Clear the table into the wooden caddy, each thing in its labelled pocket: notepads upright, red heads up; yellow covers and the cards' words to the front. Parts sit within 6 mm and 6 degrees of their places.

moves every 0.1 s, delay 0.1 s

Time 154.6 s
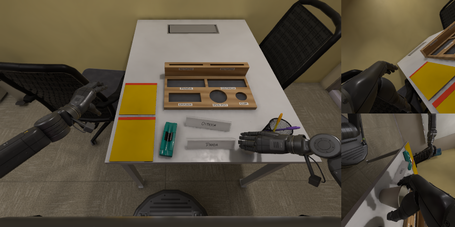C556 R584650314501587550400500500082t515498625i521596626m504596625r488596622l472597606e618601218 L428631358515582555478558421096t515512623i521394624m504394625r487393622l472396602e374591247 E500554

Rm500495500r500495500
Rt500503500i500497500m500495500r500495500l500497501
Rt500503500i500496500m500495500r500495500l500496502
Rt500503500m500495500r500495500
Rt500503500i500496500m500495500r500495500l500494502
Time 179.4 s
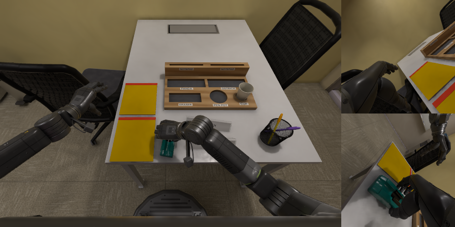C556 R499657327506594534401500516054t515510625i521581626m504577626r487576622l473577609e579625261 L429632357515582555478558421096t515512623i521394624m504394625r487393622l472396602e374592247 E500554

Ri500495499r500498500l500495500
Ri500494500r500501500l500495500
Ri500494500l500495500
Rt500507500i500498500m500497499r500499500l500501500
Rt501515499i500496499m500496499
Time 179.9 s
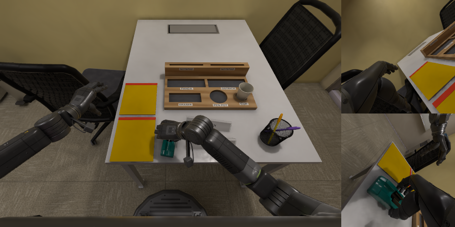C556 R499657327506594534401500516053t515507625i521574626m504577626r487575622l473569609e579625261 L429632357515582555478558421096t515512623i521394624m504394625r487393622l472396602e374592247 E500554

Rt501521498i500493498m500495499r500497499
Rt501518498i499491498
Rt501519498i499488498m500492499l500498500
hold
hold
Rt500519498m500493498
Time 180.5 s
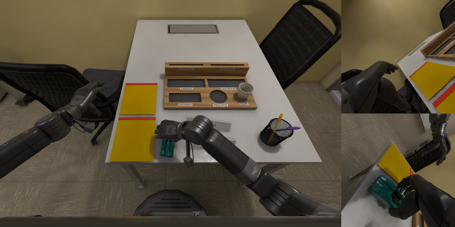C556 R499657327506594534401500516050t516510625i521575625m504575626r487573621l472570609e579625261 L429632357515582555478558421096t515512623i521394624m504394625r487393622l472396602e374592247 E500554

hold
R501497500
R501493500
R501486503500502501500
R502477506500504501500
R504468511500508500500e490499511
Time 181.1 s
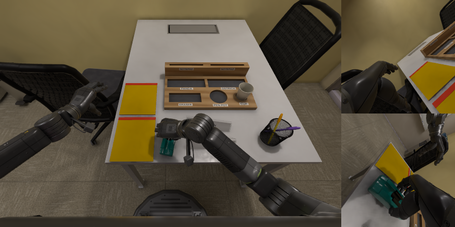C556 R499653327506594534402500518050t516510625i521575625m504575626r487573621l472570609e579625262 L429632357515582555478558421096t515512623i521394624m504394625r487393622l472396602e374592247 E500554

R506462516499511500500e486498515
R507462523500515500500
R509468528500518500500
R511476532500521500500e487493522
R512484534500523500500e495488526
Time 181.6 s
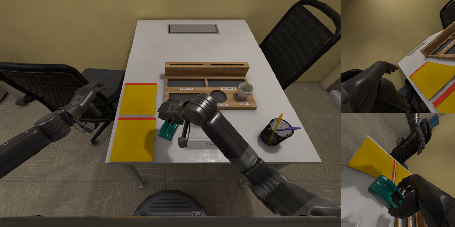C556 R503636338514594531409500542050t516510625i521575625m504575626r487573621l472570609e572624269 L428632357515582555478558421096t515512623i521394624m504394625r487393622l472396602e374591247 E500554

R512491535500523500500t499519497i500489498e499484528
R512494537500524500500e496484526
R512497537500524500500e495484525
R511499536501523500500e496482526
R513503537501524499500e493483523
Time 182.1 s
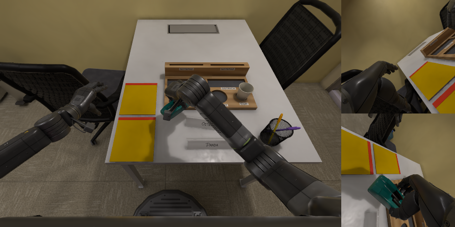C556 R510632357526594521435500576050t515510624i521575625m504575626r487573621l472570609e570616283 L429632357515582555478558421096t515512623i521394624m504394625r487393622l472396602e374591247 E500554

R513508537501524500500e485488517
R512512536500524500500
R512514536500523500500
R512515534501523500500
R511517530501520500500
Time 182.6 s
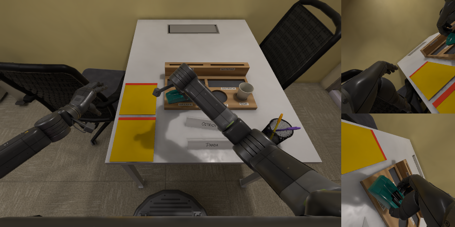C556 R516638376533594508473501596050t515510624i521575625m504575626r487573621l472570609e562610292 L429632357515582555478557421096t515512623i521394624m504394625r487393622l472396602e375592247 E500554

R509518524501516500500
R507517517500511500500
R504515509500506500500
R501510503501503500500
R501506500
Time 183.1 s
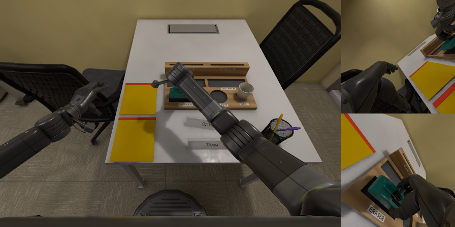C556 R520647385534594501495501600050t515510624i521575625m504575626r487573621l472570609e552605297 L429632357515582555478557421096t515512623i521394624m504394625r487393622l472396602e375592246 E500554

hold
hold
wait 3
R501499498r500500501
hold
R501498498
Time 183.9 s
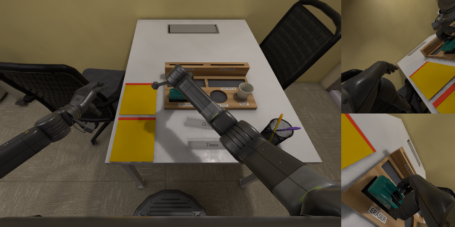C556 R520648385534594501496500600050t515510624i521575625m504575626r487573621l472570609e552605297 L429632357515582555478557421096t515512623i521394624m504394625r487393622l472396602e375592247 E500554

Rt501519498r500498500
hold
hold
R501501500500500499500
R501504501501500498500
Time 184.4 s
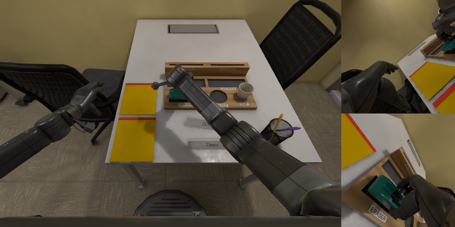C556 R520648385534594501496500600050t515510624i521575625m504575626r487573622l472570609e552605297 L429632357515582555478557421096t515512623i521394624m504394625r487393622l472396602e375592247 E500554

R500507500501500498500
R500509499500500498500e500497503
R501510499e502496504
R502509500e502497503
R501508500e500499501
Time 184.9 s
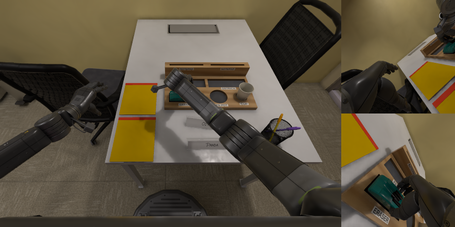C556 R520652386538593502496500600050t515510624i521575625m504575626r487573622l472570609e551604297 L429632357515582555478557421096t515512623i521394624m504394625r487393622l472396602e375591247 E500554

R501505500
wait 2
Rt500515499i500492499m500494498
Rt500505500i500497500m500498500r500499500
R501498499t500499500i500501500m500501500r500501500l500501500
R500496499t500499500m500502500r500502500l500502500
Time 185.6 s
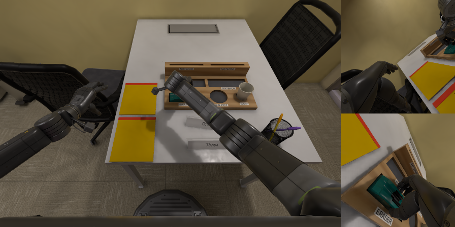C556 R520655386537593502496500600051t515509624i521575626m504575626r487572622l472570609e551604298 L429632357515582555478557421096t515512623i521394624m504394625r487393622l472396602e375591247 E500554

R498491499t500499500i500502500m500502500r500503500l500503500
R495485499t500498500i500502500m500502500r500503500l500503500
R494483499t500495500i500507500m500507500r500507500l500507500
R495485498t500494500i500511500m500511500r500514500l500516500e500494505
R497491499t500498500l500516499e501495504
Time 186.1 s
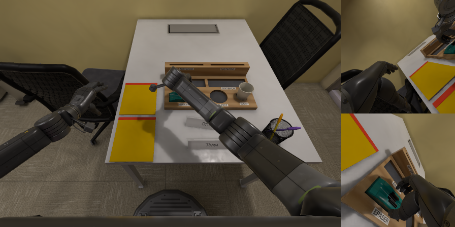C556 R518649386537593502496500600061t515505624i521581626m504581626r487579622l472577610e551603298 L429632357515582555478557421096t515512623i521394624m504394625r487393622l472396602e375591247 E500554

Rt500501500e500497502
R501499499l500502499
Rt500502500r501500500
R501498499
R500494499l500501500 L506499497500499499500
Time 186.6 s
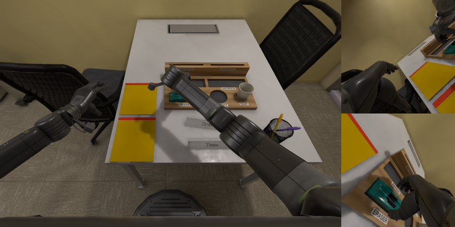C556 R517648385537593502496500600068t515505624i521588626m504588626r487589622l472590608e551602299 L429632357515582555478557421096t515512623i521394624m504394625r487393622l472396602e375591247 E500554

R500489498501501501500 L512499495499498498500
R503485494502501502500 L521500491499498497500
R508483489502500505500 L528501488498497496500
R515484481503500509500 L536502485498496494500e514521498
R523488474505500512500 L541502483497495493500
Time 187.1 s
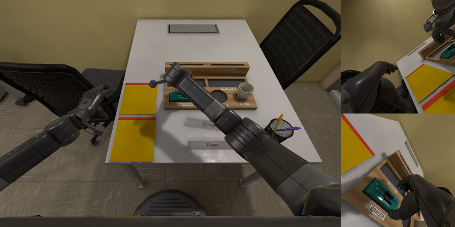C556 R519642383532595504496497600068t515505624i521588626m504588626r488589622l472591609e556603298 L438633353518582554485556419096t515512623i521394624m504394625r487393622l472396602e378596246 E500554

R531493468507501514500 L544502481497494492500
R535497463507501516500 L546502481497494492500
R537499461507501517500e554520453 L546503481497495492500
R538499461507501517500 L545503481497495492500
R537499463508501517500 L545503481497495492500e538529494
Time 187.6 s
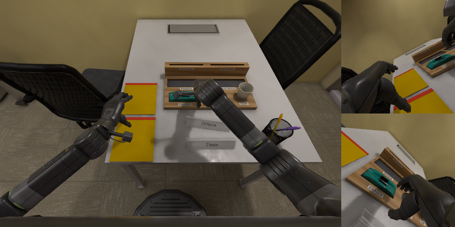C556 R534639365506598516500483599068t515505624i521588626m504588626r488589622l472591609e580616280 L461634344524582552501553415096t515512623i521394624m504394625r487393622l472396602e391612244 E500554

R536500463508501517500 L545503482497494492500e541527494
R537500462508501517500 L545504481496494492500
R536500463507501517500 L545503481496495492500
R536501463507500517500 L544503482497495492500
R536501463508500517500 L544504482497495492500
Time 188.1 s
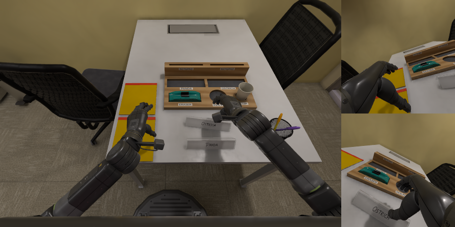C556 R551639346477592531509471595068t515505624i521588626m504588626r488589622l472591609e604616248 L485636334531581549517546413096t515512623i521394624m504394625r487393622l472396602e413626239 E500554

R535501463508501517500 L544505483497495492500e544511488
R534502464507501517500 L542506483497495493500e534507498
R532504466507501516500 L538507485497495493500e529505499
R529507470506501514500 L532509488497496493500e529503494
R523511476505501511500 L525512490498497495500e524502490
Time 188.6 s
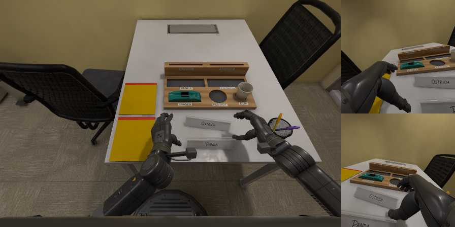C556 R568639328451576543520462590068t515505624i521588626m504588626r488589622l472591609e617602217 L506639325537579548531538413096t515512623i521394624m504394625r487393622l472396602e433632235 E500554

R516513484504500507500 L518513493498498497500e516500492
R508513492502500504500 L509511497499499498500
R502511498 L503509500
hold
L499502501
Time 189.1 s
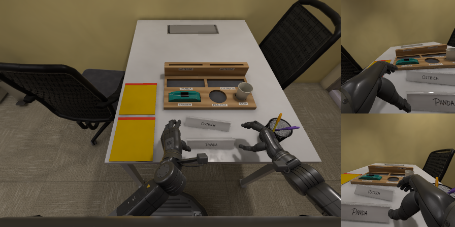C555 R574645322445569547525460588068t515505624i521588626m504588626r488589622l472591609e616598208 L513645322539578548535535413096t515512623i521394624m504394625r487393622l472396602e440632231 E500554

R499500500
hold
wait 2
R499499502
R498500503 L498500501
R498500503
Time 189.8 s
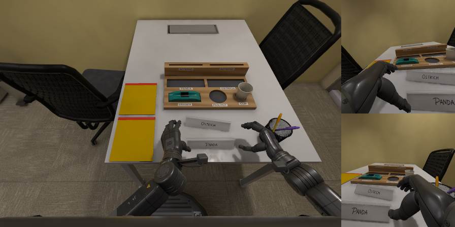C555 R574645322445569547525460588068t515505624i521588626m504588626r488589622l472591609e616598208 L513645322539578548535535413096t515512623i521394624m504394625r487393622l472396602e440633231 E500554

hold
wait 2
Lt509495502i500496498m500499500
Lt540471500i501488494m500489498r500496499l500499500
Lt558440485i504472483m500473493r498485494l497496497
Lt546417465i505465474m500466486r497477489l493489491
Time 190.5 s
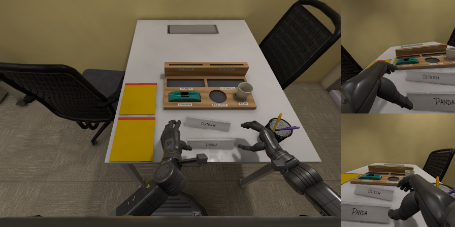C555 R573646322445569547524460588068t515505624i521588626m504588626r488589622l472591609e616598209 L513645322539578548535535413096t530504625i521392623m504391625r487392621l472396602e440632231 E500554

Lt504414453i505472476m500473485r496474484l490483485
Lt482441465i502487487m501485489l491486487
Lt484474483i501495494m501491492l494490490
Lt490494498i498504503m500498498l498497496
Lt496509508i493526519m499529516r500513509l499500499
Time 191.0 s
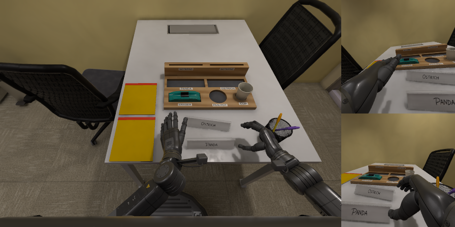C556 R573646322445569547524460588068t515505624i521588626m504588626r488589622l472591609e616598209 L513645322539578548535535413029t562400576i526360601m505352607r483362604l461381590e440632231 E500554

Lt491522512i490558526m499576513r503556516l502525515
Lt482536510i493572517m501596475r506590489l511565509
Lt470543499i498556504m503569455r506576456l516576477
Lt474533493m502527462r507538452l512551457
Lt483519494l507516467
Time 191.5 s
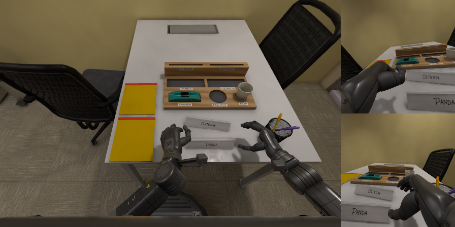C556 R573646322445569547524460588068t515505624i521588626m504588626r488589622l472591609e616598209 L513645322539578548535535413000t540434588i516437628m505452593r488452596l470446596e440632231 E500554

Lt492509497i500503499m500502493l503501489
Lm500500495r500500494l501500495
Rt508505501i500505499m500502500 Lt498503499i500505499
Rt535523498i502522495m500512500r499506500l500501500
Rt553548484i504541484m500537496r498521497l497508497 Lt499501499i501504499
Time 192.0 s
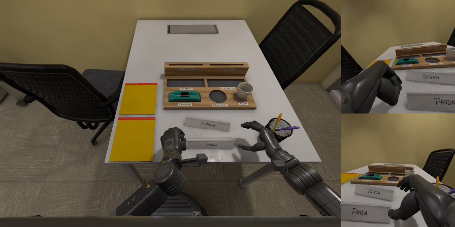C556 R573646322445569547524460588068t517506625i521590625m504589626r488589622l472591609e616598209 L513645322539578548535535413000t522455581i517448626m506456575r490460567l478462560e440632231 E500554

Rt546568466i504540480m501548487r496542487l493518491
Rt510573455i503528481m501547477r496545479l490526481
Rt487553465i502513488m501529481r497531480l491523480
Rt487524483i501506494m500513490l494516484
Rt491506497i499496504m500499500l498507492
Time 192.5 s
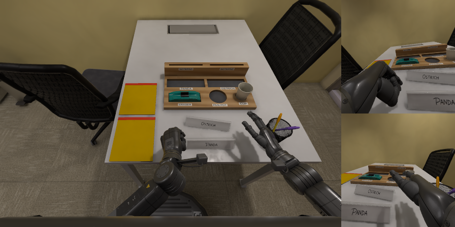C556 R573645322445569547525460588035t568594580i526639602m504650606r483640603l463616593e616598209 L513645322539578548535535413000t521456580i518452625m506456574r490460566l478462559e440632231 E500554

Rt496491508i492471521m499469519r500487511l499501499
Rt490478512i490438528m499419514r502443521l503470517
Rt481464510i494420516m501405480r506407496l512431509
Rt469457498i499438503m503431453r507418455l516423477
Rt474466493m502473462r504458448l511451460
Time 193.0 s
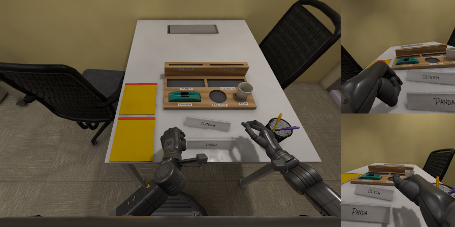C556 R573646322445569547524460588000t549580588i516581629m504571617r486582619l467587604e616598209 L513645322539578548535535413000t521456580i518452625m506456574r490460566l478462559e440632231 E500554

Rt483479496i501491498l507485466
Rt492492498i500498499m500498493l503499486
Rt496498497i500497499r500500498l501500495
R499504501t498499497 L499504500
R499510500i500499500 L500510500
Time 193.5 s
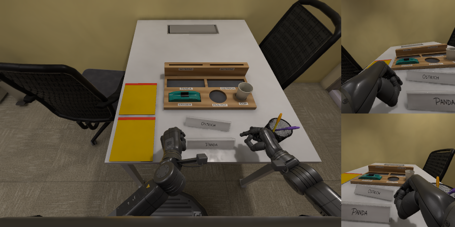C555 R573646322445569547524460588000t522545583i517549625m506544575r490540567l477538561e616598209 L513645322539578548535535413000t521456580i518452625m506456574r490460566l478462559e440632231 E500554

R499519499 L500518500
R499525500 L500525500
R499525501 L499525500
R498519501 L500520501e499501501
R496512501 L502512501e501501502
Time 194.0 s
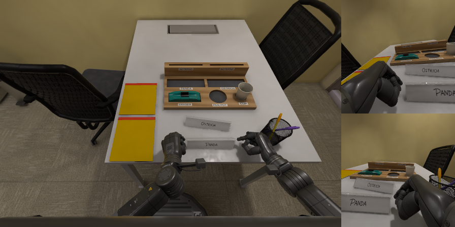C555 R573655322445569547524460588000t521544581i517548625m506543575r490540567l478538560e613603210 L513655322539578548535535413000t521456580i518452625m506456574r490460566l478462559e440632230 E500554

R493505500 L505505501e505500502
R493501501 L506501500e506500501
R494500501 L505500501
R496500501 L502500501
hold
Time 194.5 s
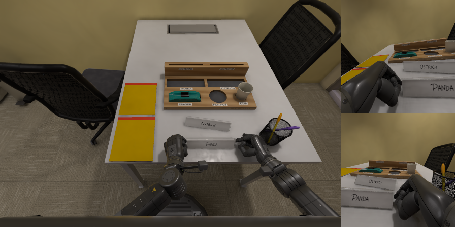C556 R571659322445569547524460588000t521544581i517548625m506543575r490540567l478538560e611605210 L516658322540578548535535413000t521456580i518452625m506456574r490460566l478462559e441632230 E500554

hold
R499497500 L499498501
R499495501 L499496501
R499490502 L499490502
R499483504 L499484504
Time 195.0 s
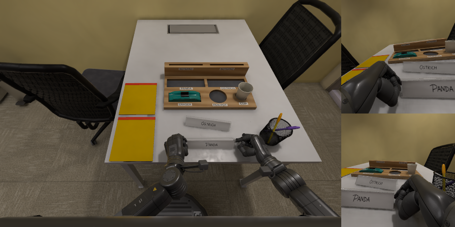C556 R570658322445569547524460588000t521544581i517548625m506543575r490540567l478538560e610605210 L516658322539578548535535413000t521456580i518452625m506456574r490460566l478462559e442632230 E500554

R497475509 L498475509
R495470515499501499500 L496470515
R493466524498502499500 L494467524e503501521
R491466531498503499500 L492467531e503500529
R490471537498504498500 L490471537i499500500e497498540
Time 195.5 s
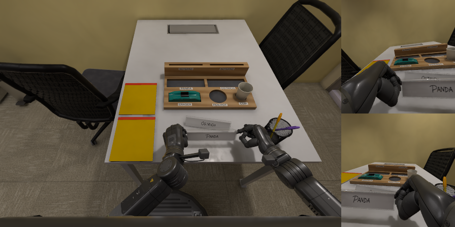C555 R569645328446570547526461588000t521544581i517548625m506543575r490540567l478538560e613604213 L515645328540578548535535413000t521456580i517452625m506456574r490460566l478462559e443633236 E500554

R488476541498504498500 L489477542e492495547
R487483545498504497500 L487485546e490493547
R487489547497505497500 L488490547e487489548
R487496548497505497500i500499500 L487496548i500501500e488487544
R486500549498505498500 L486500550e493487537
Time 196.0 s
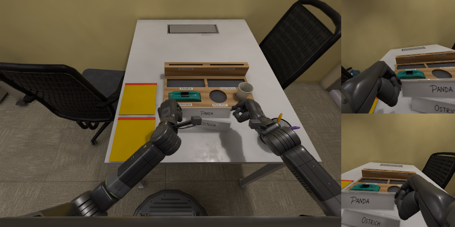C556 R564635349452574547531463588000t521544581i517548625m506543575r490540567l478538560e610612233 L510634349539578548535535413000t521456580i517451625m506456574r490460566l478462559e439630258 E500554

R486503548498505497500 L487504549e498488531
R486504548498505497500 L487504549e500487530
R487502548497506497500 L487503548i500501500e501486529
R487501548497506497500 L488501547e503484529
R486498547498506497500 L487499547e504481530
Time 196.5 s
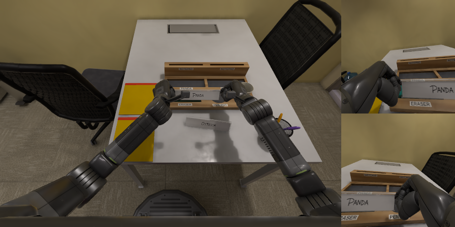C556 R558636375460578548537466587000t521544581i517548624m506543575r490540567l478538560e595619257 L503636375540579548535535413000t521456580i517452625m506456574r490460566l478462559e438623275 E500554

R486498547498506497500 L487497548
R487501546498505498500 L488501546
R488506543498505498500 L489506543
R490514537499505498500 L490514537i499499500
R491520529499504498500 L492519530
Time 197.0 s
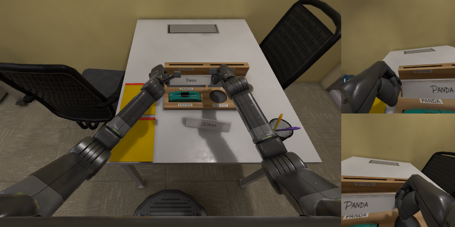C556 R552638399468582547544469584000t521544581i517548624m506543575r490540567l478538560e579616280 L498638400540579547535535413000t521456580i517453624m506456574r490460566l478462559e442612290 E500554

R493522520499503498500 L495521520
R496520512500502499500 L497520512i499498501
R499515504 L499514504
R500509500 L500508500i499497501
R500504499 L501503498
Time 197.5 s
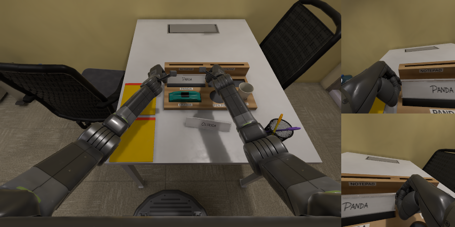C556 R549648409471583547546469583000t521544581i517548625m506543575r490540567l478538560e568611289 L495648410540579548535535413000t521456580i517452625m506456574r490460566l478462559e450606296 E500554

Ri500499500
Li500501500
L499499499
Li500502499
hold
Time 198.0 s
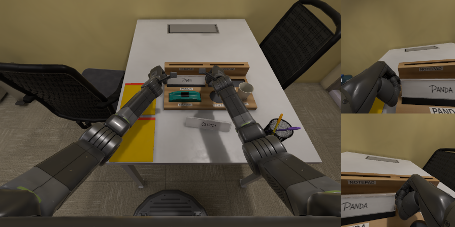C556 R549649410472583548547469583000t521544581i517547624m506543575r490540567l478538560e567611289 L495649410539578548535535413000t521456580i517451625m506456574r490460566l478462559e451606296 E500554

R499498498 L500497498i500502499
R499497497 L500497497i500503499
R500498497 Li500502500
Li500502500
Ri500501500
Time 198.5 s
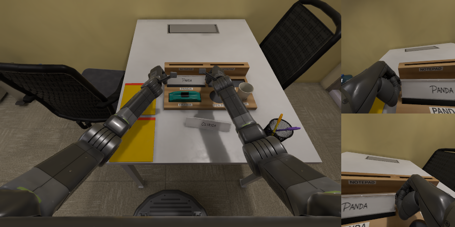C556 R549649409472583548547469583000t521544581i517547624m506543575r490540567l478538560e568612288 L495649410539578548535535413000t521456580i517452624m506456574r490460566l478462559e450606296 E500554

Li500501500
R499498499
Ri500502501 Li499500500
hold
Ri499503501 Li500499500
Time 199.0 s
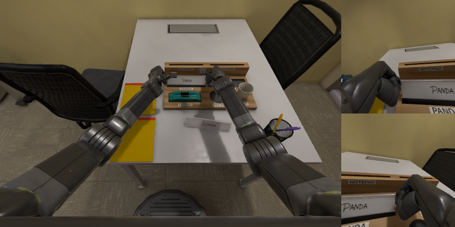C556 R549649409472583548547469583000t521544581i518547624m506543575r490540567l478538560e568612288 L495649410539578548535535413000t521456580i517453624m506456574r490460566l478462559e450606296 E500554

hold
hold
Ri500499500
Ri500498499 Li499498501
R500500500 L500500501e498495505
